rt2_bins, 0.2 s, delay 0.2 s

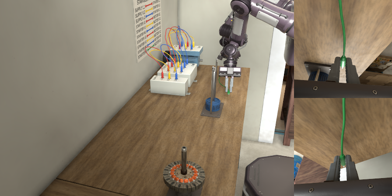R 404 -286 43, -22 -43 -88, 89 -45 0, 11. L 388 116 42, -6 49 -87, -99 -13 0, 11. Base. Camera 271 1537 667, 34 -84 -43, -93 -36 -5

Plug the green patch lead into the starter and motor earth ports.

0 150 127 157 169 103 112 255 144 112 153 95 118 149 255 128 128 128
